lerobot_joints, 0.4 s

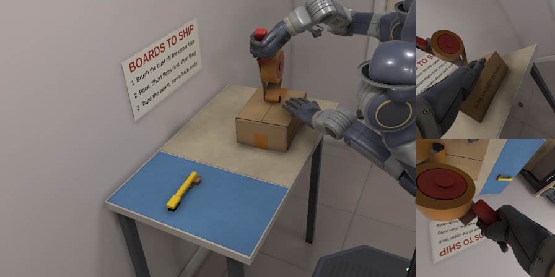R joints 34 81 -66 120 44 -82 -72, 522 -72 330, 99 -12 -12, 0 71 -71, 0, tips 45 66 105, 20 37 112, 6 29 80, -16 16 72, -22 24 82. L joints 23 -30 -54 122 3 -44 -31, 330 -81 69, 33 -30 -89, -65 62 -45, 29, tips 55 -104 74, 27 -144 97, 4 -154 102, -18 -144 97, -40 -123 85. Torso joints 555. Base. Camera 14 971 788, 46 -69 -57, -86 -50 -9
{"right_j1.pos": 33.7, "right_j2.pos": 81.1, "right_j3.pos": -65.9, "right_j4.pos": 119.6, "right_j5.pos": 44.4, "right_j6.pos": -82.1, "right_j7.pos": -71.5, "right_grip.pos": 0, "right_thumb_x.pos": 44.7, "right_thumb_y.pos": 65.6, "right_thumb_z.pos": 104.6, "right_index_x.pos": 20.0, "right_index_y.pos": 37.4, "right_index_z.pos": 111.9, "right_middle_x.pos": 6.2, "right_middle_y.pos": 28.5, "right_middle_z.pos": 79.8, "right_ring_x.pos": -15.6, "right_ring_y.pos": 15.7, "right_ring_z.pos": 71.7, "right_little_x.pos": -21.7, "right_little_y.pos": 24.0, "right_little_z.pos": 82.2, "left_j1.pos": 22.6, "left_j2.pos": -29.8, "left_j3.pos": -54.3, "left_j4.pos": 122.5, "left_j5.pos": 3.2, "left_j6.pos": -44.2, "left_j7.pos": -30.8, "left_grip.pos": 31, "left_thumb_x.pos": 55.3, "left_thumb_y.pos": -104.1, "left_thumb_z.pos": 74.3, "left_index_x.pos": 27.1, "left_index_y.pos": -143.5, "left_index_z.pos": 96.8, "left_middle_x.pos": 4.4, "left_middle_y.pos": -153.6, "left_middle_z.pos": 101.9, "left_ring_x.pos": -17.7, "left_ring_y.pos": -144.4, "left_ring_z.pos": 97.4, "left_little_x.pos": -40.2, "left_little_y.pos": -123.1, "left_little_z.pos": 84.9, "t1.pos": 555.4, "forward.pos": 0.0, "left.pos": 0.0, "turn_left.pos": 0.0}

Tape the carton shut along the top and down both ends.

{"right_j1.pos": 23.5, "right_j2.pos": 82.8, "right_j3.pos": -68.1, "right_j4.pos": 116.0, "right_j5.pos": 40.0, "right_j6.pos": -85.0, "right_j7.pos": -65.2, "right_grip.pos": 0, "right_thumb_x.pos": 43.4, "right_thumb_y.pos": 73.9, "right_thumb_z.pos": 99.2, "right_index_x.pos": 19.9, "right_index_y.pos": 34.2, "right_index_z.pos": 110.6, "right_middle_x.pos": 6.1, "right_middle_y.pos": 29.3, "right_middle_z.pos": 78.5, "right_ring_x.pos": -18.2, "right_ring_y.pos": 14.1, "right_ring_z.pos": 66.6, "right_little_x.pos": -14.7, "right_little_y.pos": 25.7, "right_little_z.pos": 82.1, "left_j1.pos": 22.6, "left_j2.pos": -29.8, "left_j3.pos": -54.3, "left_j4.pos": 122.5, "left_j5.pos": 3.3, "left_j6.pos": -44.2, "left_j7.pos": -30.8, "left_grip.pos": 31, "left_thumb_x.pos": 55.2, "left_thumb_y.pos": -104.2, "left_thumb_z.pos": 74.2, "left_index_x.pos": 27.1, "left_index_y.pos": -143.6, "left_index_z.pos": 96.7, "left_middle_x.pos": 4.4, "left_middle_y.pos": -153.8, "left_middle_z.pos": 101.7, "left_ring_x.pos": -17.6, "left_ring_y.pos": -144.4, "left_ring_z.pos": 97.3, "left_little_x.pos": -40.1, "left_little_y.pos": -123.2, "left_little_z.pos": 84.4, "t1.pos": 555.4, "forward.pos": 0.0, "left.pos": 0.0, "turn_left.pos": 0.0}
